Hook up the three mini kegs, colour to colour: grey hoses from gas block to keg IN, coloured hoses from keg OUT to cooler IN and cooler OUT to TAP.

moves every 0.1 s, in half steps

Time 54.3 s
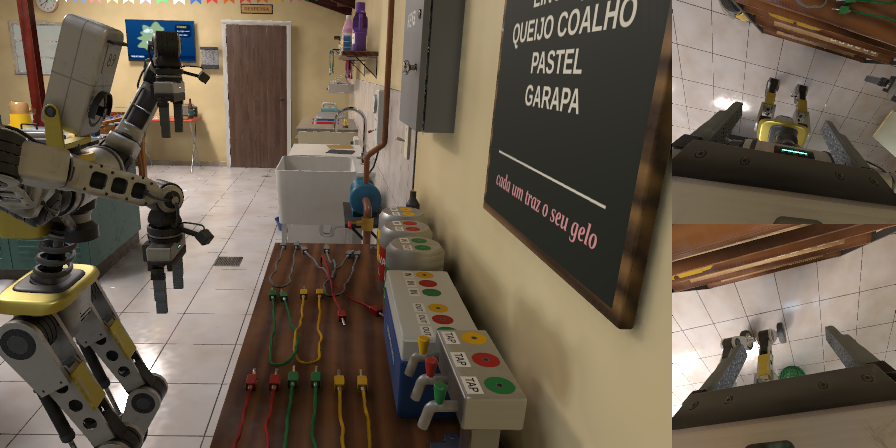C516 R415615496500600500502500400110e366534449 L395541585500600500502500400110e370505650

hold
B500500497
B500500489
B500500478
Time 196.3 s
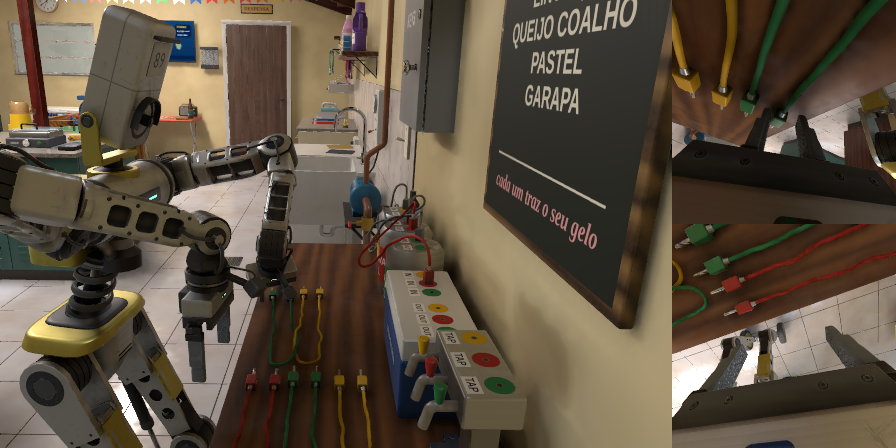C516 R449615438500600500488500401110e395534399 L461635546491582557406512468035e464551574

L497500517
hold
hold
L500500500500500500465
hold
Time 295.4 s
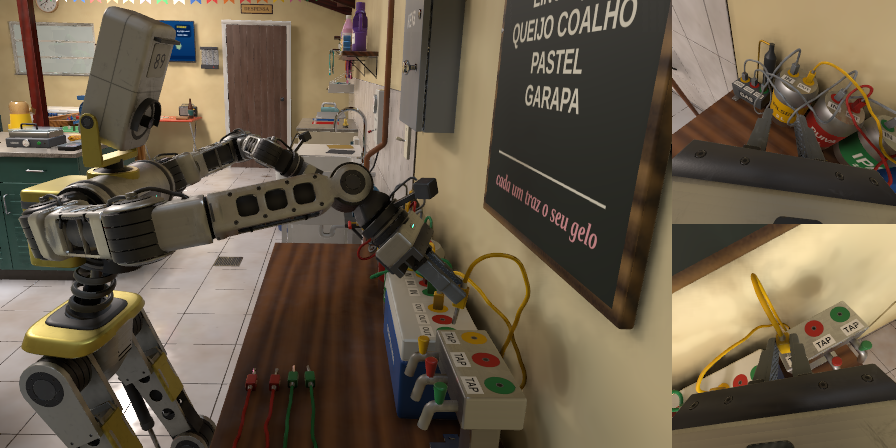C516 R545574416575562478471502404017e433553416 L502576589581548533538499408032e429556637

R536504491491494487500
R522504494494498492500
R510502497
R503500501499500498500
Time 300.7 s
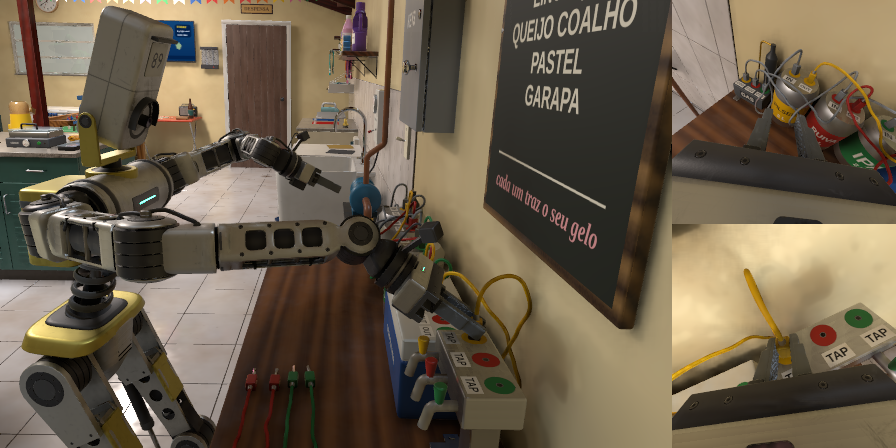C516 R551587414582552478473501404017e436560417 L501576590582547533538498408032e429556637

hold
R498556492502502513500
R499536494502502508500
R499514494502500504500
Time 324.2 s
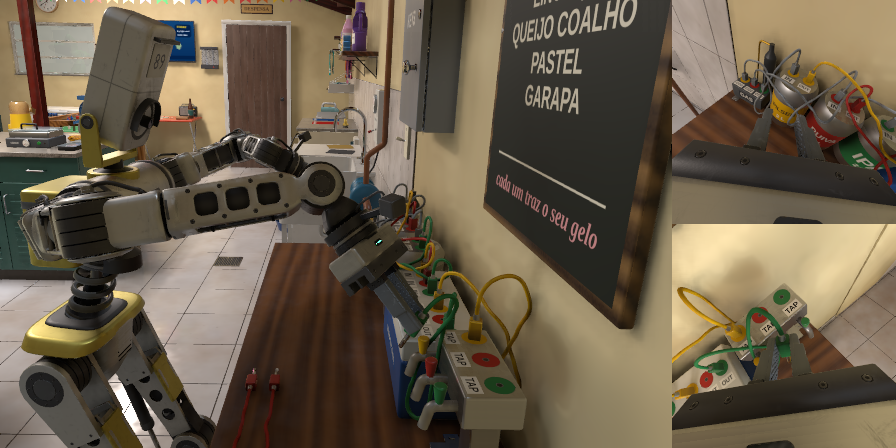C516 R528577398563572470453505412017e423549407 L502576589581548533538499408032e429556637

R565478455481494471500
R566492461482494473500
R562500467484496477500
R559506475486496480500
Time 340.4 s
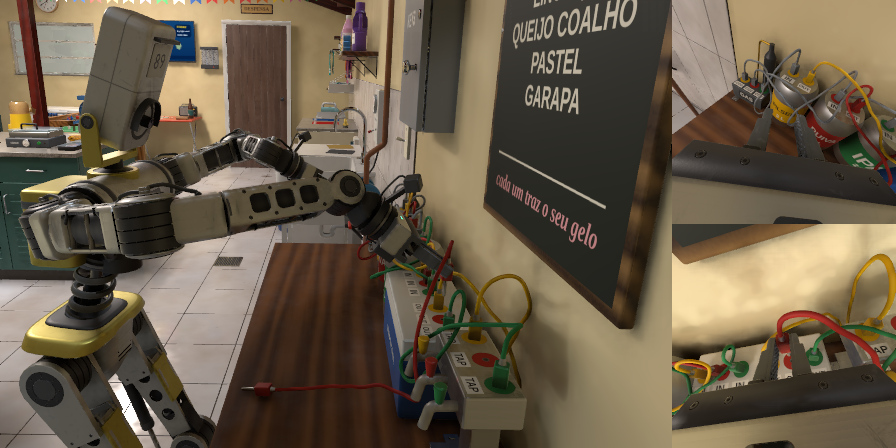C516 R546579449581558500500500400017e436552419 L502576589581548533538499408032e429556637

R500528500
R500526500501500497500
R500526500
R500526500
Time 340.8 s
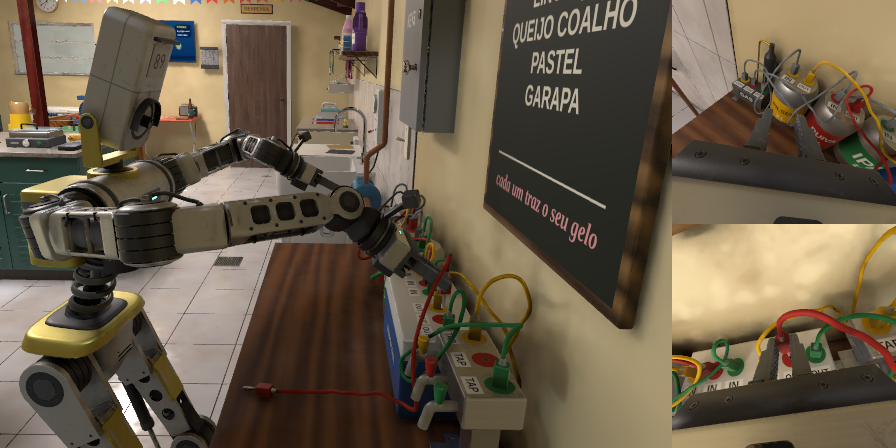C516 R546585449582557501500501400017e436555418 L502576589581548533538499408032e429556637

R500524500
R500520500
R500516500
R500514500
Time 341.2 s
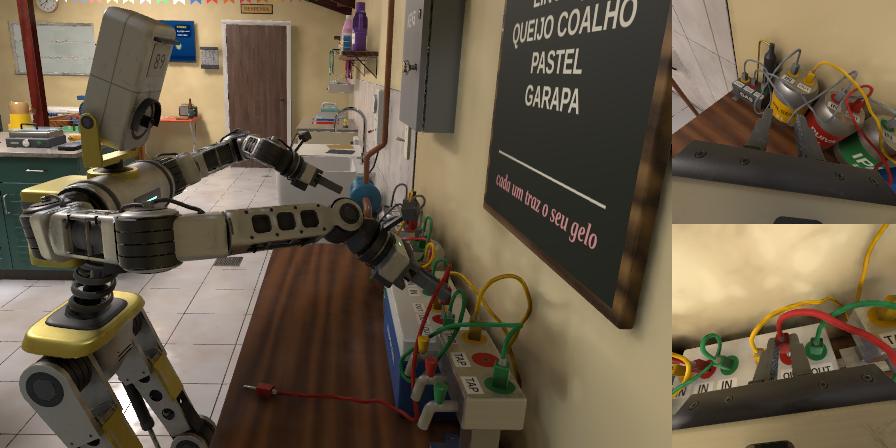C516 R546589449582557501500501400017e436557418 L502576589581548533538499408032e429556637

R504510500
R509510500
R507512501499500503500
R504522500499500503500
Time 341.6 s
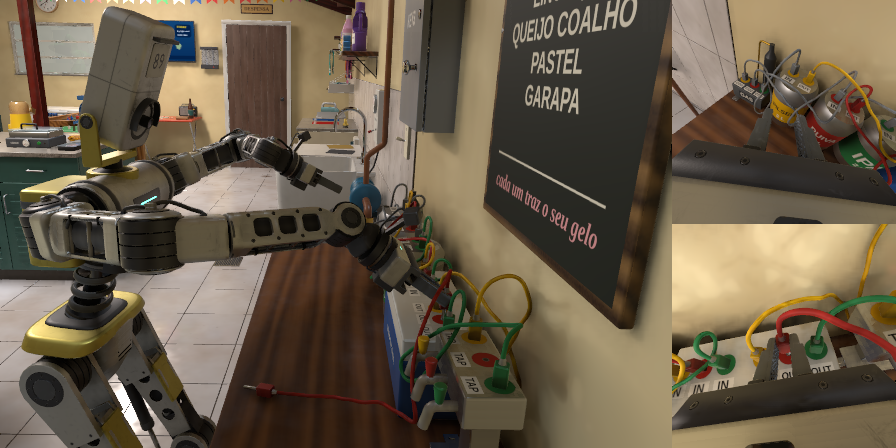C516 R547591449581558500500500400017e437557419 L502576589581548533538499408032e429556637

R503530501501500502500e504504503
R502542499500500504500
R502550499500500509500
R502558499499500512500
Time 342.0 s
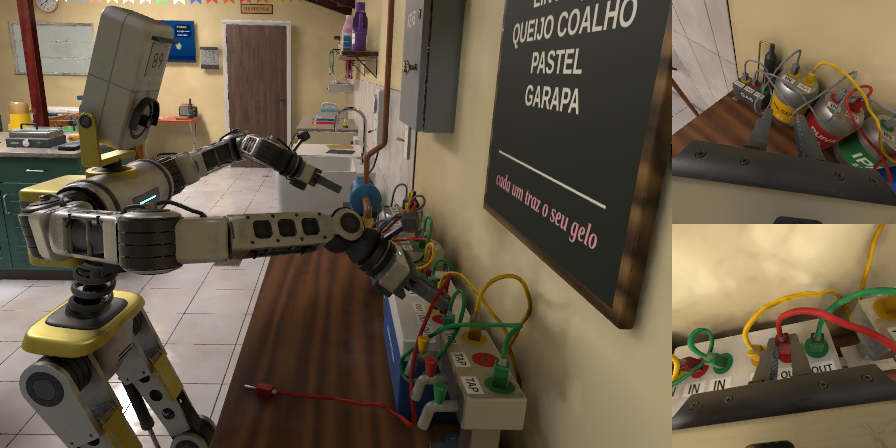C516 R546593449582557500500500400017e436558418 L501576589582548533538499408032e429556637

R504564498500500513500
R504574498501500515500
R504584498500500518500
R505586497
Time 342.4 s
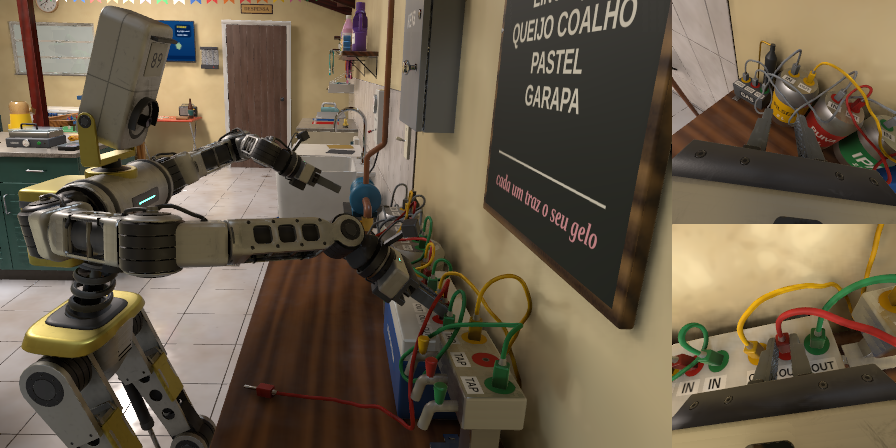C516 R546596449581558501501501400017e437559419 L501576589582547533538499408032e429556637

R504578498500502513500
R504572498498502510500
R502556499499500507500
R502534499501498506500
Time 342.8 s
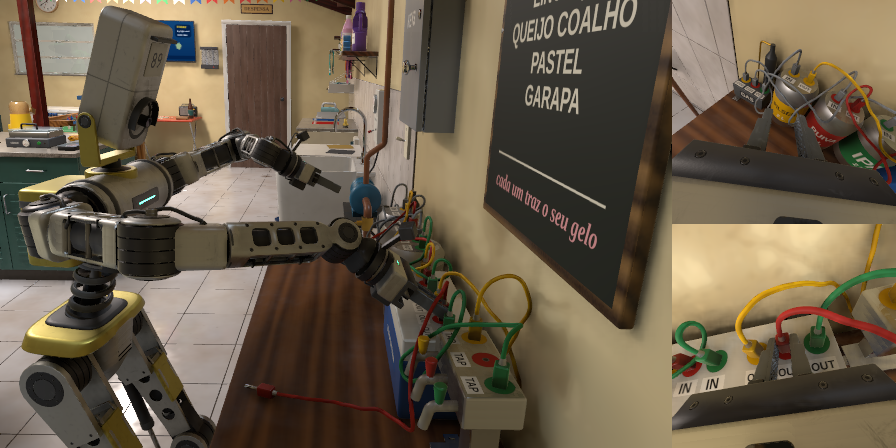C516 R546596449583556500500500400017e436560418 L501576589582547533538499408032e429556637

R503512501499498503500
R501494502499498498500
R501490502
R501490502500500496500
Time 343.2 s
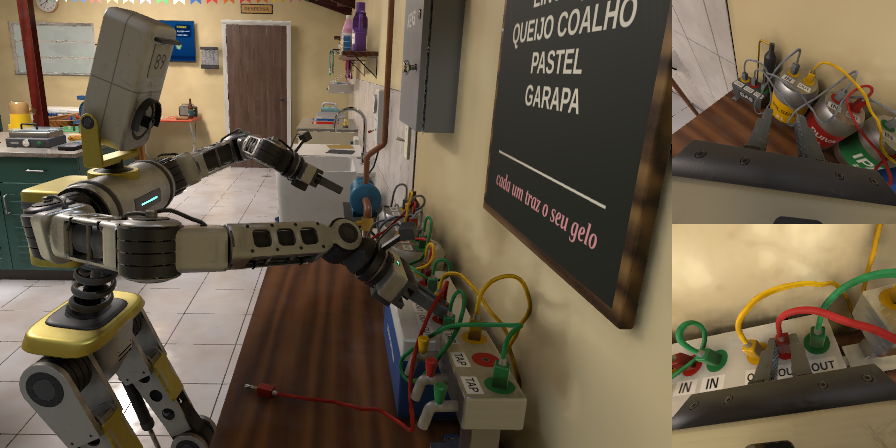C516 R546596449583556501501500400017e436559417 L502576589581548533538499408032e429556637

hold
hold
hold
R498498501500500500500
hold
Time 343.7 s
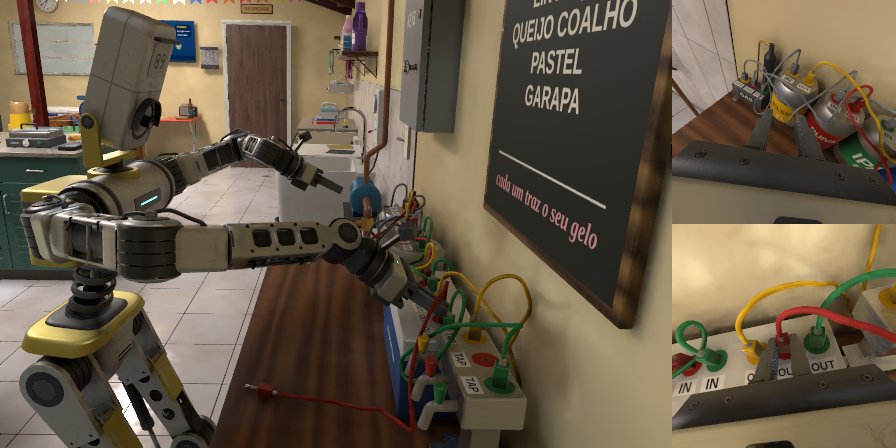C516 R546596449583555500500500400017e436559417 L502576589581548533538499408032e429556637

hold
hold
R498498501500500500521
hold
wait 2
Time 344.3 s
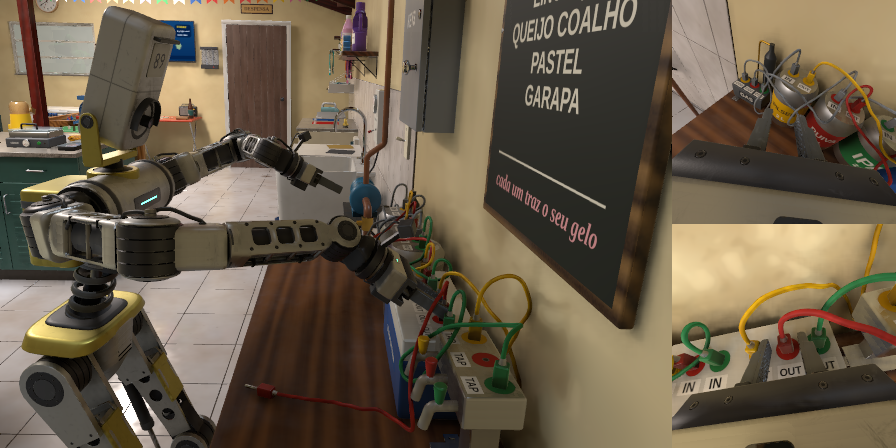C516 R546595449583555501500500400038e436559417 L502576589581548533538499408032e429556637

R496504497500500500500
R487492500501500497500
R471484501500500500500
R450482498501502506500
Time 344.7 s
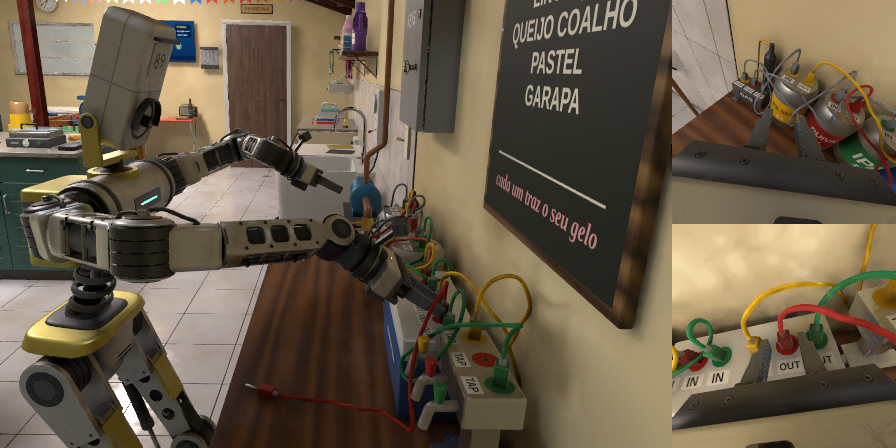C516 R543594449584555501500501400038e433558415 L502576589581548533538499408032e429556637

R437486498505504515500
R432498498508506525500
R432512498507508532500
R432522498508510534500
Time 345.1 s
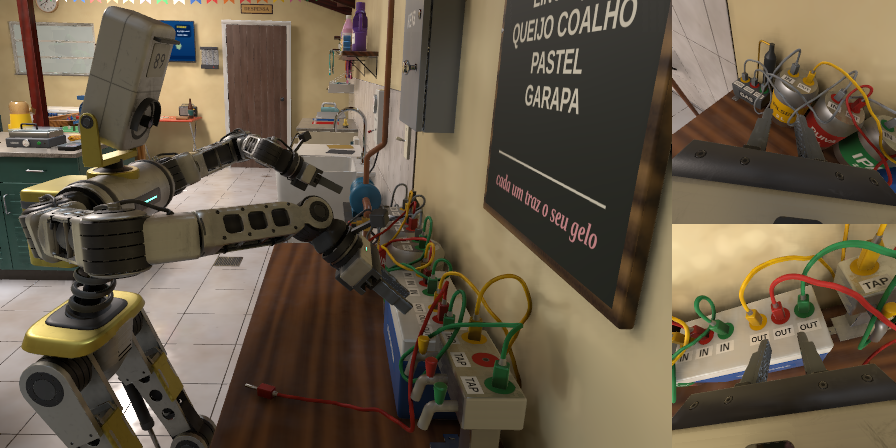C516 R528593448573568500495505400038e427555409 L502576589581548533538499408032e429556637

R429526497509510536500
R429526497509510536500
R431524496511510535500
R431526496511508535500
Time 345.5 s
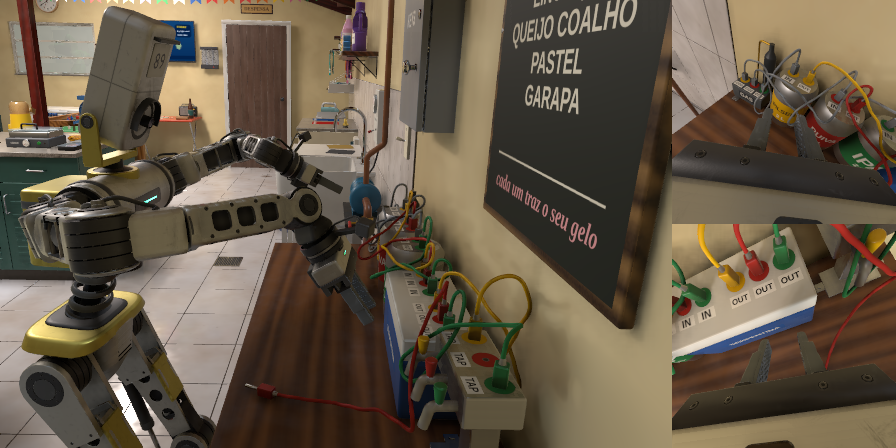C516 R513599448553585500486509401038e424554407 L502576589581548533538499408032e429556637

R431526496508508534500
R429524497508510534500e488494493
R429522497508510534500
R429522497508510534500
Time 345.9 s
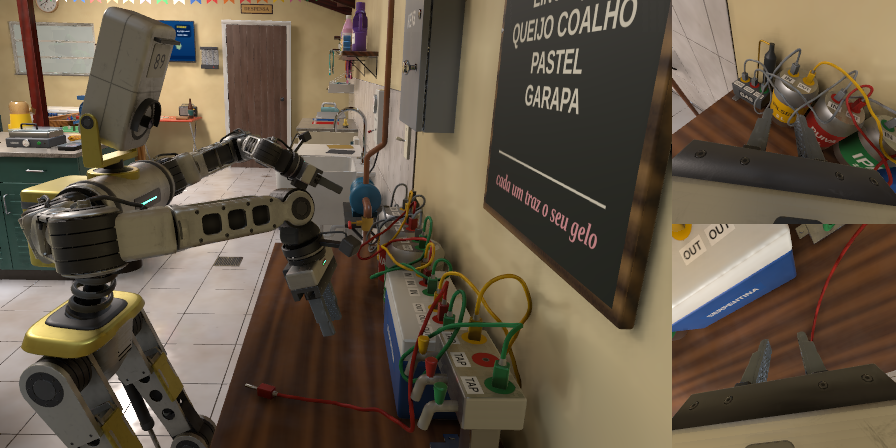C516 R497604447530595503476511403038e421553404 L502576589581548533538499408032e429556637

R429522497511510535500
R429522497511510535500
R432522498508508534500
R435522499508508534500
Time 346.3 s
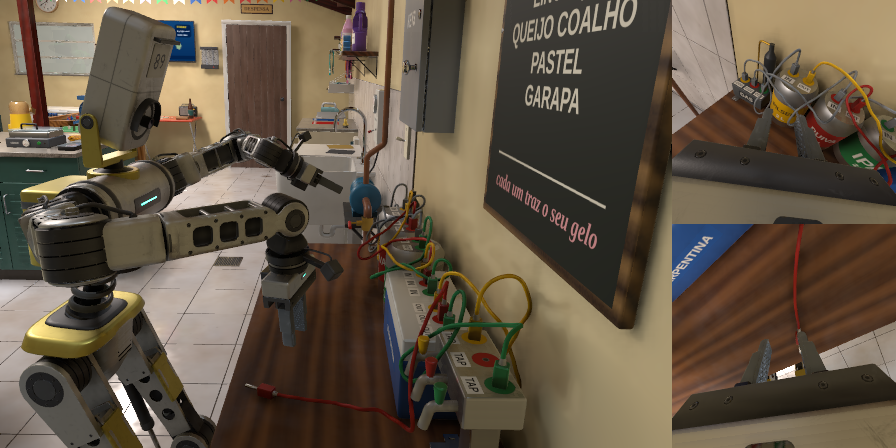C516 R481609446505600509466510406038e418555402 L502576589581548533538499408032e429556637

R441524498510510533500
R453530499510510533500
R466536499508510534500e515508508
R480544501508508534500
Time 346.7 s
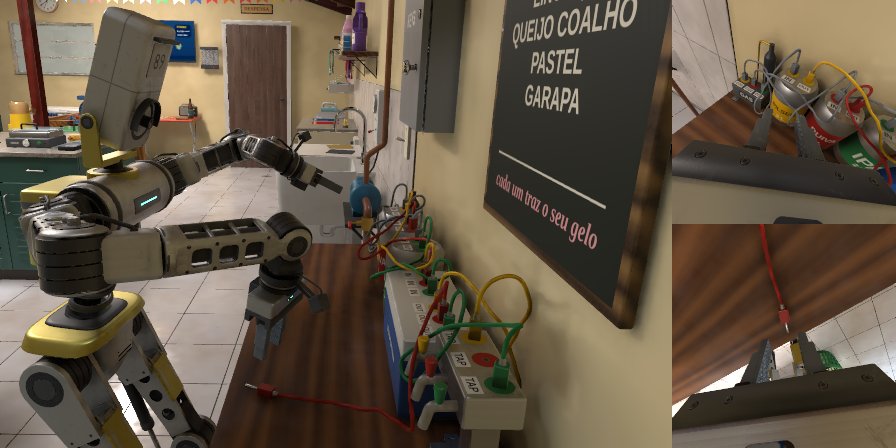C516 R470616446480597516457506410038e419558402 L502576589581548533538499408032e429556637

R493546504509508531500
R501544502507508528500
R505536502504506522500
R505526502503504514500
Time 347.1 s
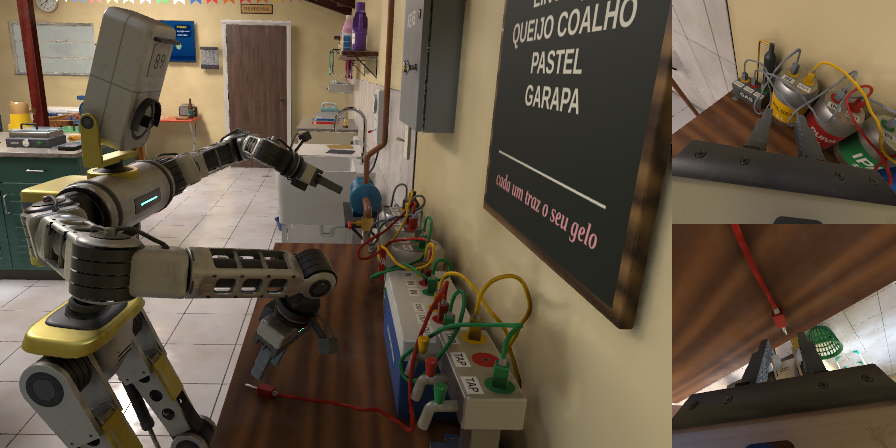C516 R470625446461589523451501413038e426563407 L502576589581548533538499408032e429556637

R504516500502502508500
hold
hold
hold
hold
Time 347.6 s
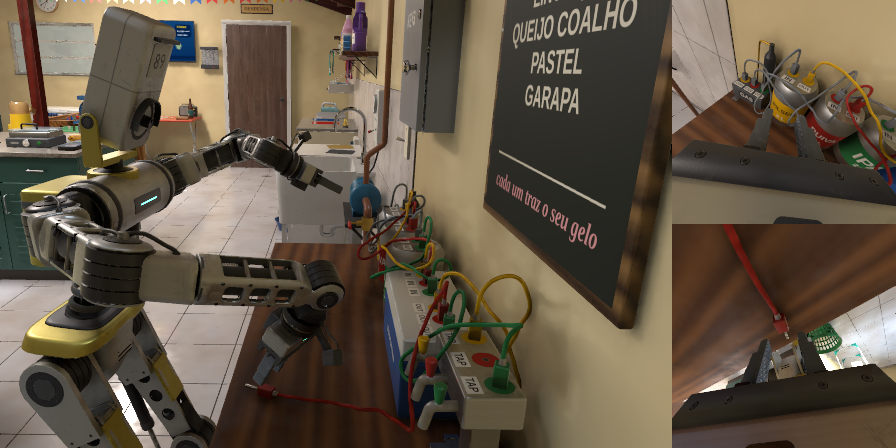C516 R470627446458587524451500413038e428564408 L502576589581548533538499408032e429556637

R500500500
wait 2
R500510500501498502500
R500520500501496502500
R501532502501494502500
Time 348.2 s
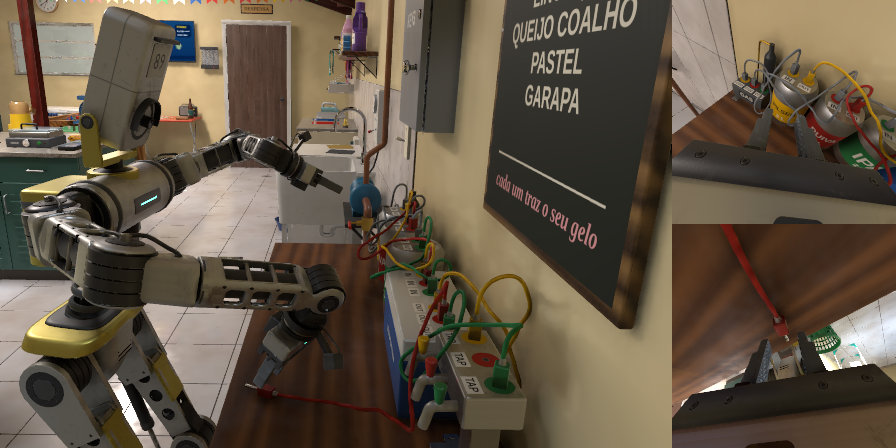C516 R470629446457587524452500412038e428565409 L502576589581548533538499408032e429556637

R501538502504492503500
R500534500504492503500
R500524500501494502500
R501512502
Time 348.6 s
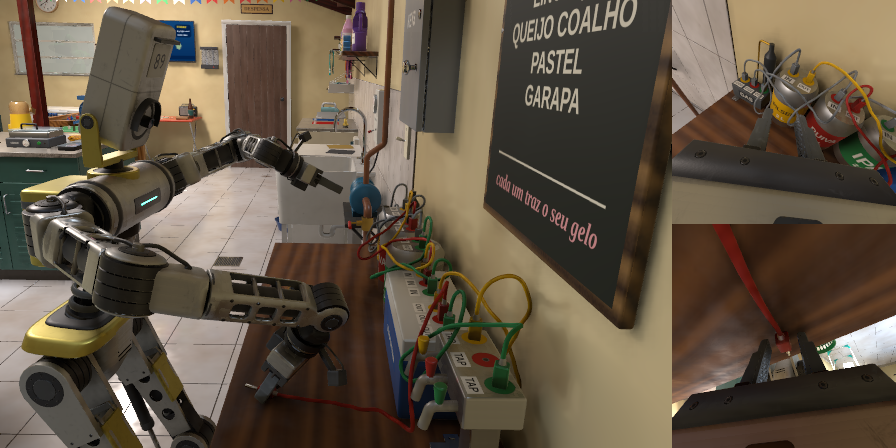C516 R471636446454586523457500410038e431569411 L502576589581548533538499408032e429556637

hold
hold
R499500498500500500462
hold
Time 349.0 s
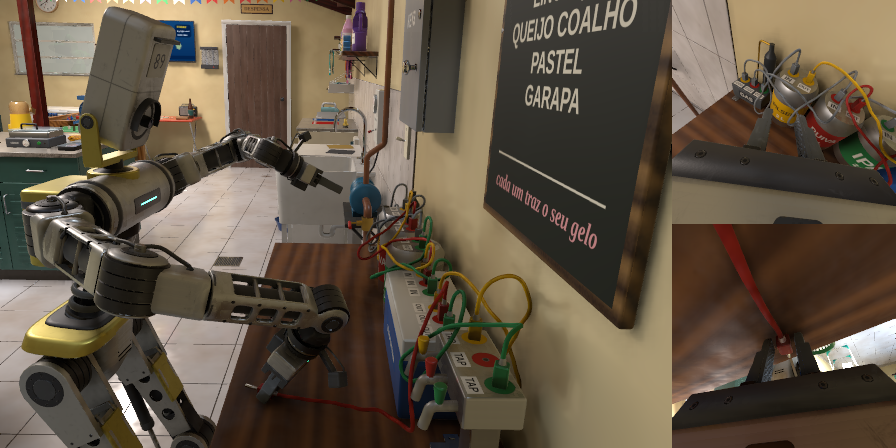C516 R471637446454586522457500410017e431569411 L502576589581548533538499408032e429556637

R500500500
hold
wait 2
R498488501
R497474499499500498500
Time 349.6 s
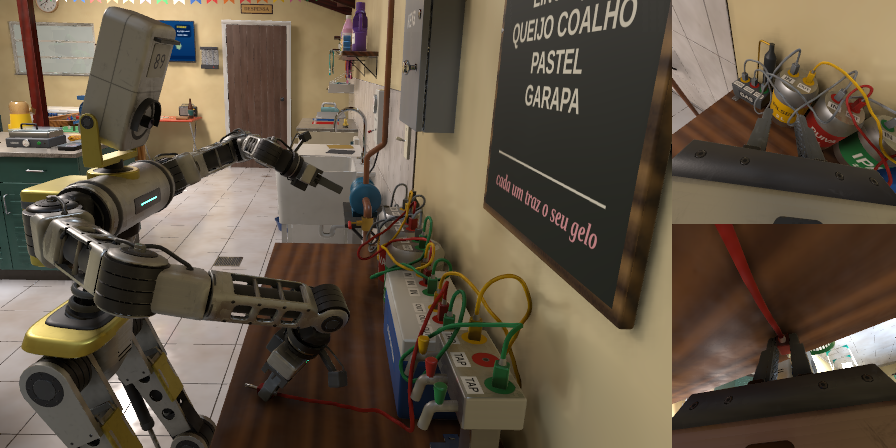C516 R470636447454586522457500410017e431569411 L502576589581548533538499408032e429556637

R495456498496500493500
R495442494496498487500
R512436479492498479500e475458481
R534436461489498472500
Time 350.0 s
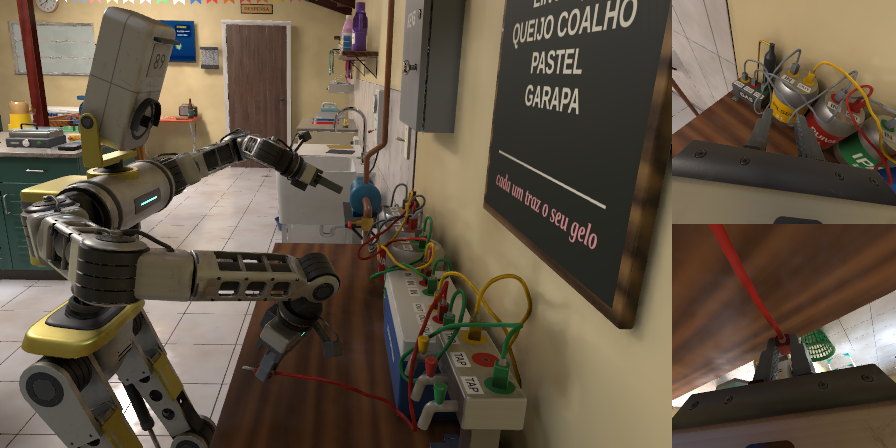C516 R471624444463591518458501409017e426562407 L502576589581548533538499408032e429556637

R550438448489496468500
R558440440489496468500
R561440439486498467500
R561438439486498467500
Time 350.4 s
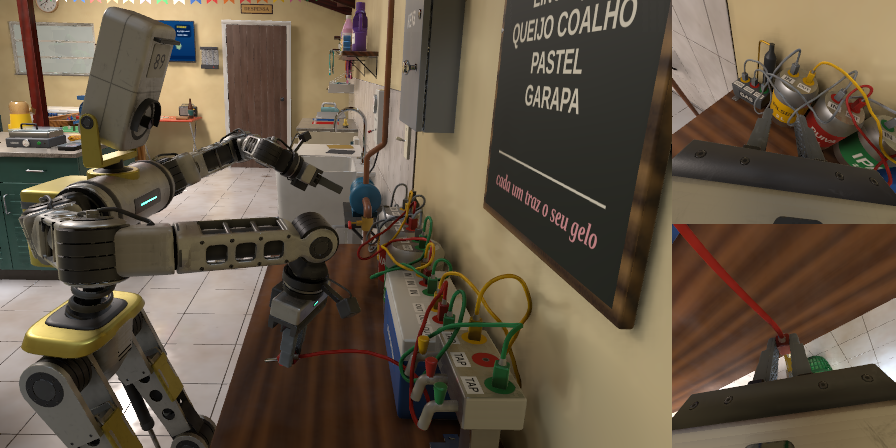C516 R483610432486599509461503408017e422556405 L502576589581548533538499408032e429556637

R561438439488496466500
R561438439488496466500
R561436439486498467500
R562436440486498467500
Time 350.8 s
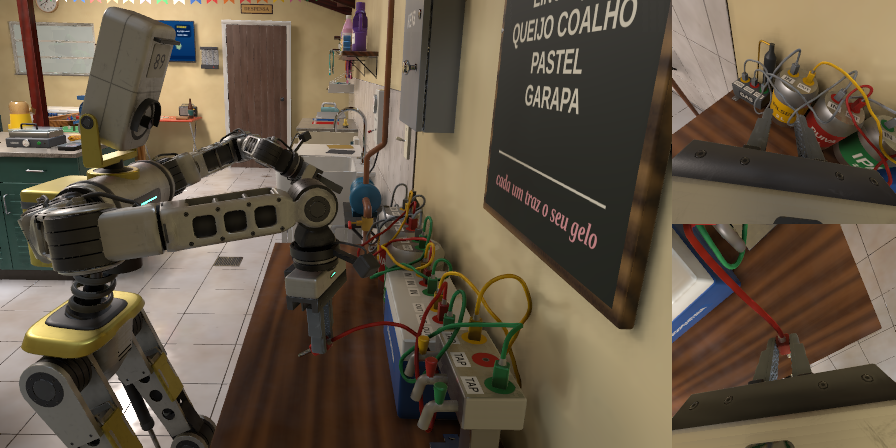C516 R497596418512599499464503407017e420551404 L502576589581548533538499408032e429556637

R562436440488496466500e497478504
R562436440488496466500
R561434439488498466500
R562436440486498467500
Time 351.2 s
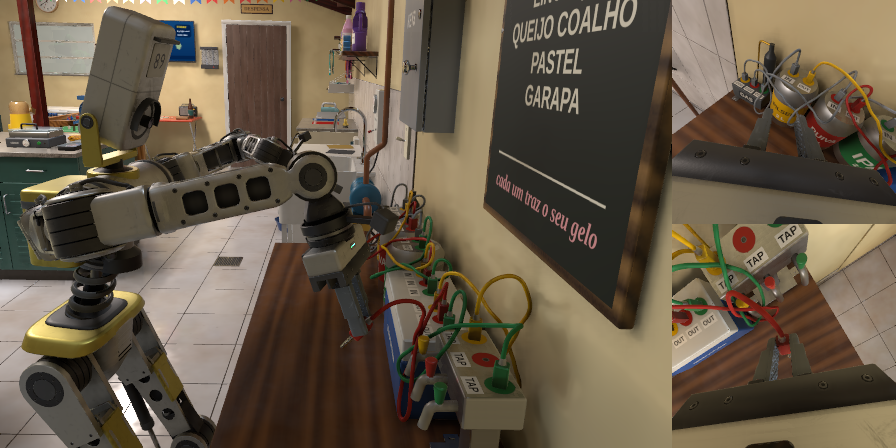C516 R510581405537593491467504406017e420547406 L502576589581548533538499408032e429556637

R565446450486498467500
R571460463488498466500
R579484479488498466500
R582504495489498468500
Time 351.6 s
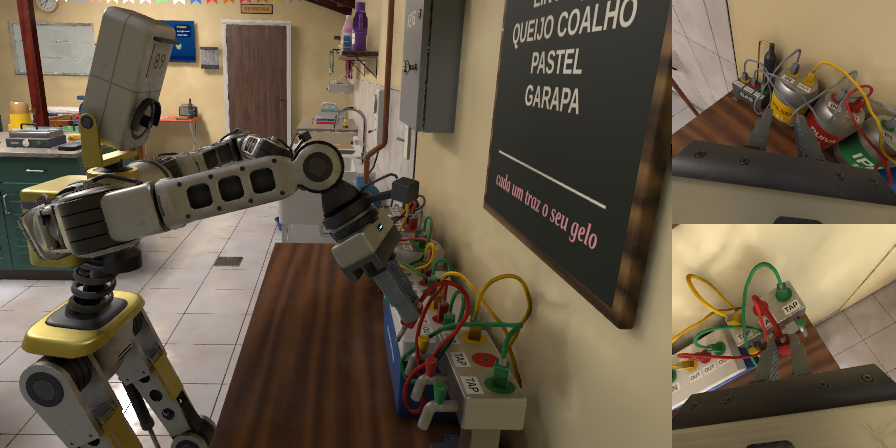C516 R526573396559579483470502405017e424548409 L502576589581548533538499408032e429556637

R583516506488498470500
R580522514489498472500
R571518517492498475500
R558510514494498478500
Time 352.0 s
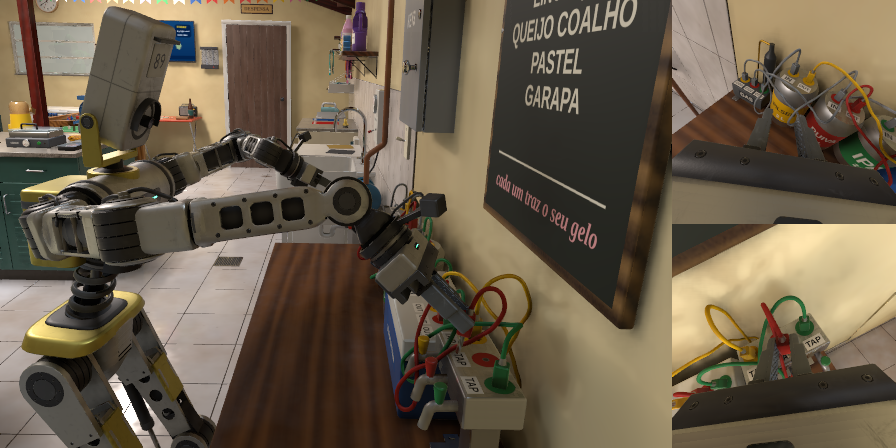C516 R543576398574564478471501404017e432553414 L502576589581548533538499408032e429556637

R540504509495498485500
R525502506496498493500
R513500503498500496500
hold
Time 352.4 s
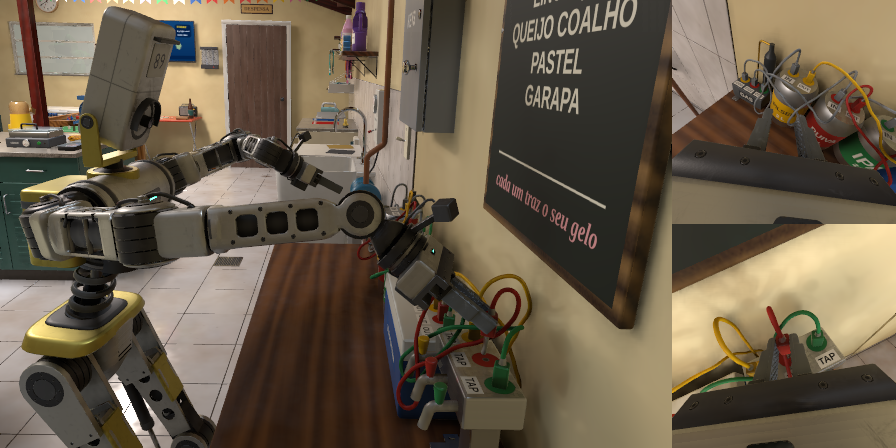C516 R550576399578558477472500404017e435554418 L502576589581548533538499408032e429556637

hold
hold
hold
R496492502
R488482504
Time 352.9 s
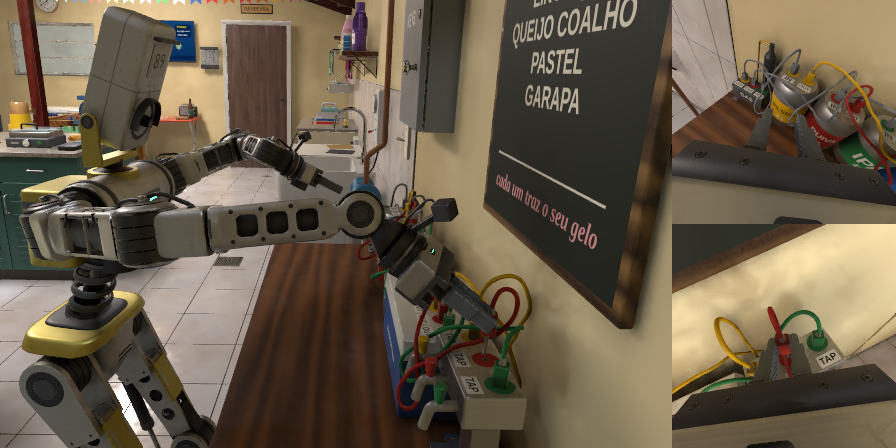C516 R549576399579558477472500404017e435554417 L502576589581548533538499408032e429556637

R479470508
R473460513
R470460521
R468466529
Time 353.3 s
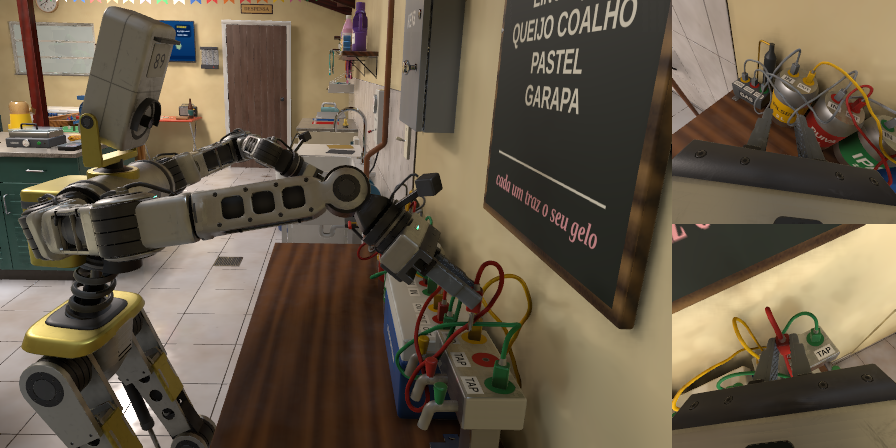C516 R544568403579558477472500404017e430550413 L502576589581548533538499408032e429556637

R468472536
R474478542e479478490
R484488548
R494494552
